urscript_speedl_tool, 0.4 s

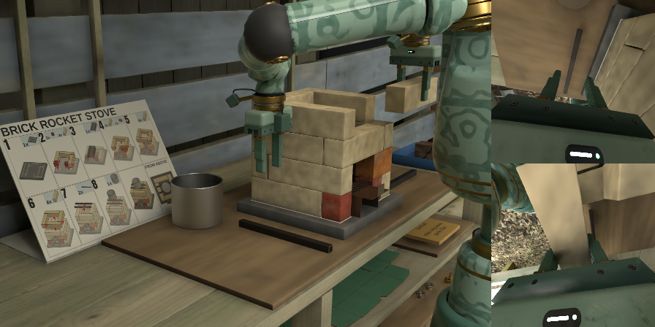R 409 240 1467, 1 100 0, -78 1 62, 49. L 50 353 1246, 1 100 0, 62 0 78, 46. Base. Camera 528, 0 27 96, 100 0 0

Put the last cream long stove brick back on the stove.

speedl(in_tool([0.233, 0.026, 0.001, 0.00, 0.00, 0.00]), a=5) # right
rq_move(166) # right
speedl(in_tool([0.025, 0.000, 0.225, 0.00, 0.00, 0.00]), a=5) # left
rq_move(149) # left
set_base([0.000, 0.000, 0.000])
